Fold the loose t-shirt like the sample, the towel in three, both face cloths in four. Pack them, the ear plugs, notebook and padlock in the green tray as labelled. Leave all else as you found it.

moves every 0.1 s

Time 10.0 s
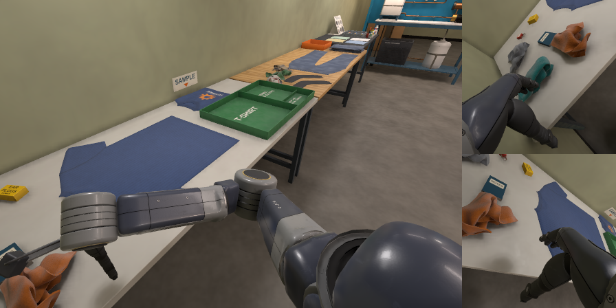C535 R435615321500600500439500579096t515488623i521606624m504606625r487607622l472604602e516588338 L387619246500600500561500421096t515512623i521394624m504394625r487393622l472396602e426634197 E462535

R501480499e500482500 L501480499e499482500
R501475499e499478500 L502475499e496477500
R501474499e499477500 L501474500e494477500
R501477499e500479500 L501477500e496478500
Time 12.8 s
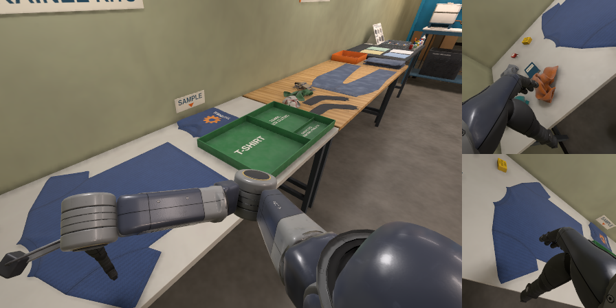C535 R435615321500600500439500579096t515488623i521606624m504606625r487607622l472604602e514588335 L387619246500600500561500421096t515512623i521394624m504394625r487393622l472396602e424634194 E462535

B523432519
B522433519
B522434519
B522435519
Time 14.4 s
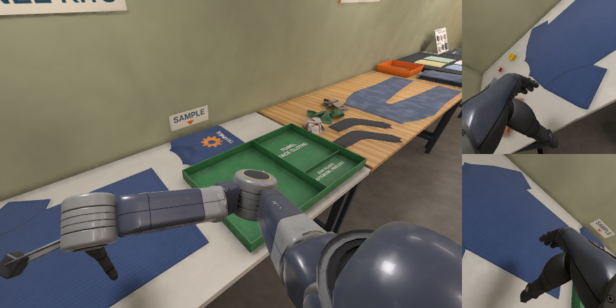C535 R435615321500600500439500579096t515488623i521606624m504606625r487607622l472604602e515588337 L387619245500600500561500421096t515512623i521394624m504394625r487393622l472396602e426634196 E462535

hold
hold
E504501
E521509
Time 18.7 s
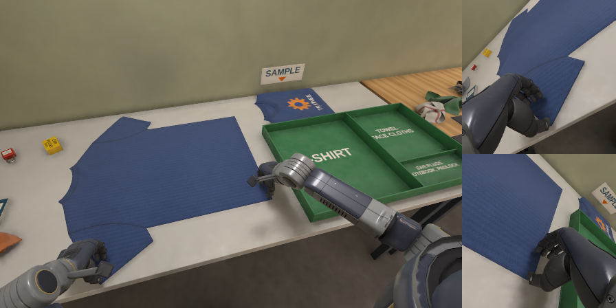C545 R533656366500600500476500597041t515519624i521574625m504575625r488575622l472577609e599606289 L418656303500600499524499403040t515481624i521425625m504425625r488425622l473423609e464634221 E485545

hold
hold
hold
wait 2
R499502499 L499503500501500500500
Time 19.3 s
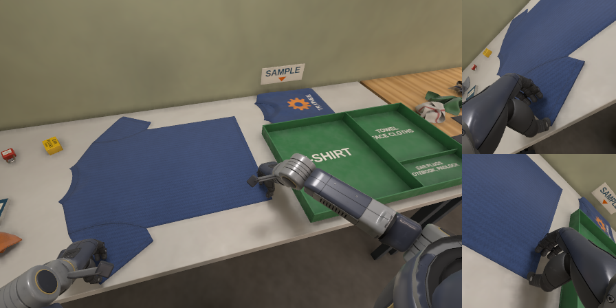C545 R533656365500600500476500597041t515519624i521574625m504575625r488575622l472577609e599606289 L418656304500600500524500403040t515481624i521425625m504425625r488425622l473423609e464634221 E485545

R499506500501500500500 L499507501
R499508501 L499509501
R499507501 L499508501
R499504500
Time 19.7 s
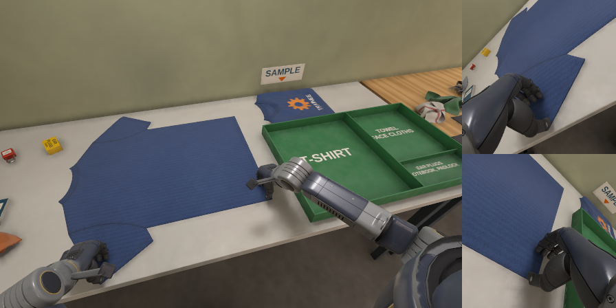C545 R532659366500600500476500597041t515519624i521574625m504575625r488575622l472577609e598608288 L418659304500600500524500403040t515481624i521425625m504425625r488425622l473423609e465634221 E485545

L500501499
hold
hold
hold
R500500500 L499501499
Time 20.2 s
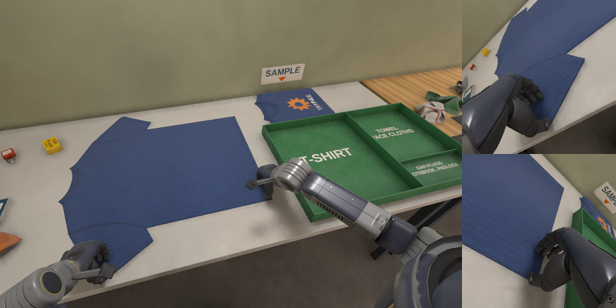C545 R532660366500600500476500597041t515519624i521574625m504575625r488575622l472577609e598608288 L418660304500600500524500403040t515481624i521425625m504425625r488425622l473423609e466634221 E485545

R500502500 L499503499
R500503499 L500503499
R500503498 L500503499
R500503499 L500503499
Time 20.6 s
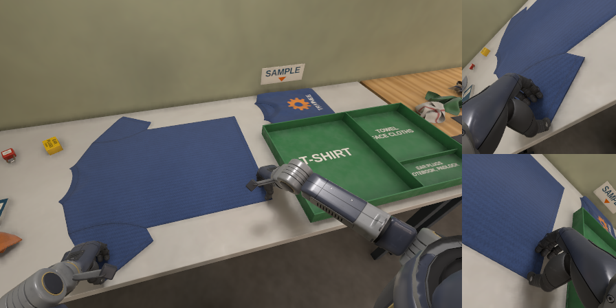C545 R532661366500600501476499597041t515519624i521574625m504575625r488575622l472577609e598608288 L417661305500600501524501403040t515481624i521425625m504425625r488425622l473423609e466633221 E485545

R499504499 L500504499
hold
R500504499m500500501
Lm500501500
hold
Rt500501501
Ri501501501 Li500500501
Rt500504501i500497501m500497501r500496500l500497500 Lt500497500i500503500m500504500r500504500l500503500
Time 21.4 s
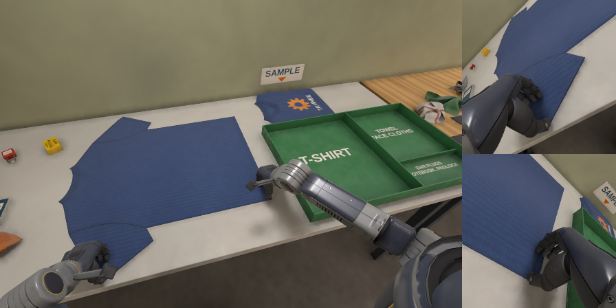C545 R532661367499600501476499597041t515519625i521574625m504574625r488575622l472577609e598609288 L417661305500600501524501403040t515481624i521426625m504425625r488425622l473423609e466634221 E485545

Rt500508499i500496500m500498500r500493500l500494500 Lt501493499m500502500r500505500l500505500
Rt501523494i500488497m500493498r500493500l500493500 L500503499t502478495i500510498m500505499r500505500l500505500
R500504498t503530491i500484496m500491498r500494500l500494500 Lt503467490i500516496m500508498r500503500l500504500
Rt502523492m500492498l500496500 Lt503469488i499518495m500510497r500503500l500503500
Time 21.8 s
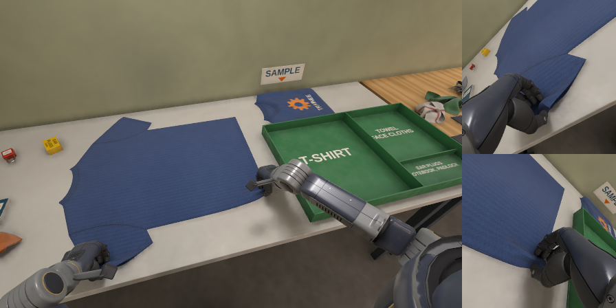C545 R532661367500600501475499597011t516539620i521563623m504567623r488567622l472570609e598609288 L417661305500600501524501403012t516461620i521435624m504431624r488431622l473429609e466633221 E485545

Rt501511496i499492498m500494499r500496500l500496500 L500502498500500500500t502481492i499514496m500509498r500505500l500505500
R500502498t500501501i500496500m500497501r500496500l500495500 Lt501494498i500509498m500505500r500506500l500506500
R500503498t499496502i500498500m500499501r500496500 L500502498t500501501i500506499m500502501r500506500l500506500
Rt499494503i500499500m500500501r500496500l500496500 L500503499t500504503i500504500r500505500l500505500
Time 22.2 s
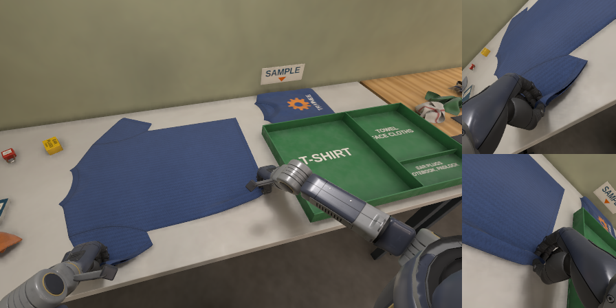C545 R532661367499600501476499597003t517544620i521560624m504562623r488562622l472564609e598609288 L417661305500600501524501403000t517453618i521438623m504438623r488437622l472435609e467633221 E485545

R500504498t499494503i500500501m500500501r500496500l500497500 Lt499507503i500503500m500500501
Rt499494502i500501501 Lt499507504i500501501r500503500l500502500
R501504498t499495502l500498500 L500504498t499507503i500499501l500502500
Rm500501501 Lm500499501
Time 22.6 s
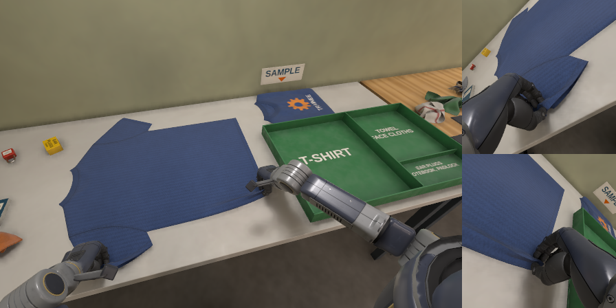C545 R532661367499600501475499597009t516537622i521560624m504562624r488559622l472561609e598609288 L417661305500600502524502403007t516461622i521440624m504439624r488441622l472439609e467633221 E485545

Rt500496501i500502501r500501500l500501500 Lt500505501i500498501m500498501r500499500l500499500
R500504499499501499500t499496502i500501502m500499502r500503500l500503500 Lt500505502i500499502m500500502r500497500l500497500
Rt500503499i500500501m500501500r500501500l501500500 Lt500499500i500499500m500499501r500501500l501500500
Rt501513496i500495498m500498499r500499500 L500504499t501491498i500503499m500501500l500502500
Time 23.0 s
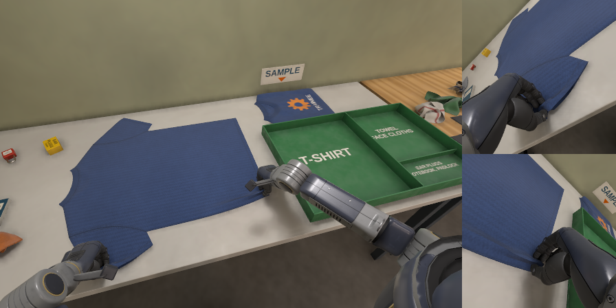C545 R532661367500600501476499597010t515535623i521559625m504561624r488560622l472562609e597609288 L417661305500600502524502403009t515464623i521440625m504439625r488440622l472437609e466633221 E485545

Rt502517494i500493497m500497499r500497500l500497500 Lt501487496i500505498m500502499r500503500l500503500
R501504498t501515495i500493498m500496500 Lt501488496i500506499
Rt503523488i499487495m500494498 Lt502481491i500510496m500505498
R501503498t504529483i499483493m500492497 Lt504473485i499516494m500507497l500501500
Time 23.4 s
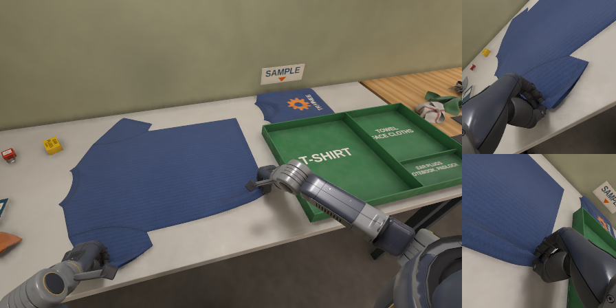C545 R532661367500600501476499597000t516543621i521558624m504559624r488558622l472559609e597609288 L417661305500600501524501403000t516456621i521442624m504441624r488442622l472440609e466633221 E485545

Rt504530482i499482492m500491497r500499500l500499500 Lt504471483i499518493m500508497r500501500
Rt504530482i500481492 Lt505471482i499519492l500501500
Rt505531482m501491497r500498500l500498500 Lt505471482i499520492m501508497r500502500l500502500
R501504499i500480491m501491496 Lt505471482
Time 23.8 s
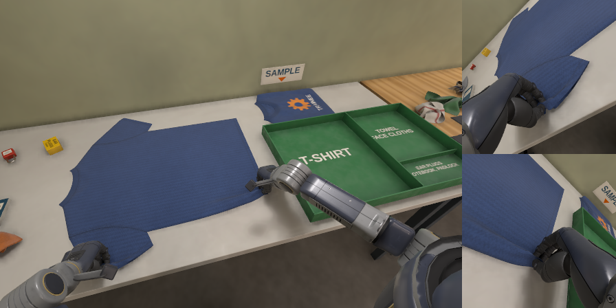C545 R532661367500600501476499597000t517544621i522558624m504558624r488556622l472558609e597609288 L417661305500600501524501403000t516453620i524442624m504443623r488444622l472442609e466633221 E485545

Rt504531481m501490496r500498500l500498500 Lr500502500
Lm500509497l500501500
Ri493481492 Lt504471482i495520491
Rr500499500 Lr500501500
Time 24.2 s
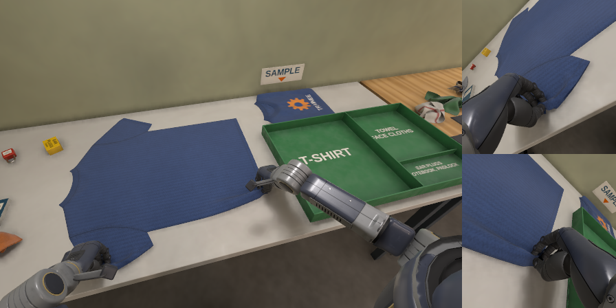C545 R532661367499600501476499597000t516547620i524558624m504557623r488555622l472556609e597609288 L417661305500600501524501403000t516453620i525442624m504444624r488445622l472443609e466633221 E485545

Ri496480491 Ll500501500
Rt507528483i501478491
Lt505471482i496521491
Rm501490496r500499500l501499500
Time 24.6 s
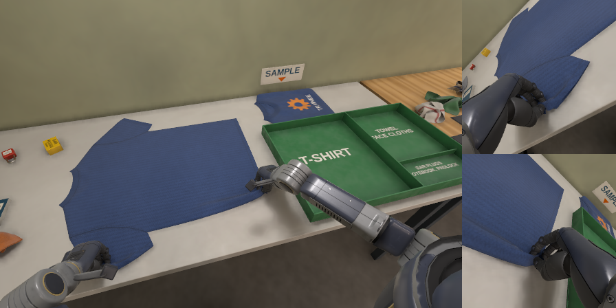C545 R532661367500600501476499597000t517549620i530554624m504557624r488554622l472556609e597609288 L417661305500600501524501403000t515452620i522442625m504444624r488446622l472444609e466633221 E485545

R500503498t504528483i490484493 L499504498t506471482m501509496
R500502497l500499500 L499502497i502523490r500501500l501501500
R501500496i491482492m500489496r500499500l500499500 L499500496m501510495
R502497496499500499500i494479490m501488495l500499500 L500497496499500500500t508470481
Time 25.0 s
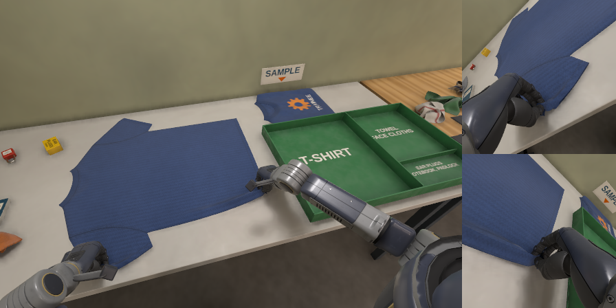C545 R532660366500600501476499597000t515550620i525557625m504558625r488553622l472555609e598609288 L418661304500600501524501403000t513453621i520442625m504443625r488447622l473445609e467633221 E485545

R502494496i495478490m501488495l500499500 L501494495499500500500
R503492495499500499500t506527483i497477489 L502492494499500500500m501511495
R502493495 L501492495499500500500
R501494497i497476489r500499500 L501494496
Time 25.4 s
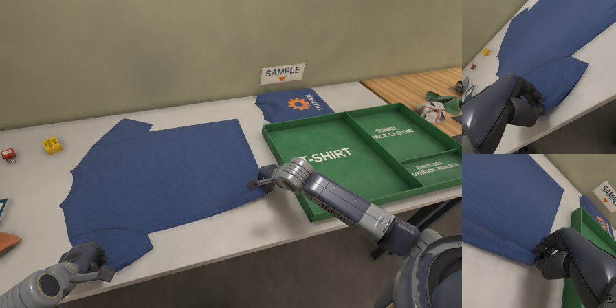C545 R533658364501600499476501597000t515551620i524558626m503558625r488552622l472554609e599608287 L418658302500600499524499403000t514453621i520442625m504443625r488447622l473445609e467633220 E485545

R501496498 L500496498
hold
Rt506527482
R499499499500499500500
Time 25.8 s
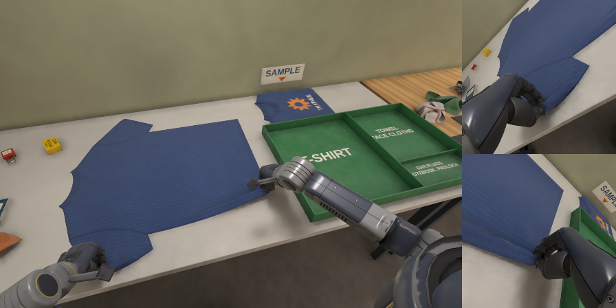C545 R533657364501600499476501597000t514551620i522559626m503558625r488551622l472554609e599608287 L418657302500600499524499403000t514453621i520442625m504443625r488447622l473445609e466633220 E485545

hold
R500499499500500500500
hold
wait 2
Le502500503
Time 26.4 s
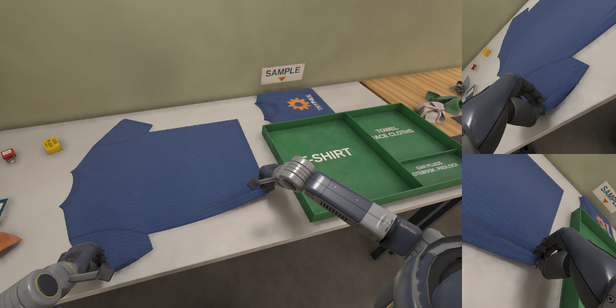C545 R533657364501600499476501597000t514551620i522559626m503558625r488551622l472554609e599607287 L418657302500600499524499403000t514453621i520442625m504443625r488447622l473445609e466633220 E485545

hold
Le506499505
R500500497 L501500497
R501500493 L501500493
